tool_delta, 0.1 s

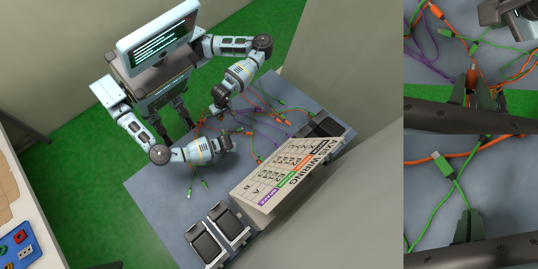R 56 1183 476, 5 97 25, 98 0 -20, 4. L 32 1039 604, 1 100 0, -86 1 -50, 19. Base. Camera 1198, -6 90 43, 100 7 0

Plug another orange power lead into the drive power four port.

R500500497500499501496 L500500500500500500481 B500500500
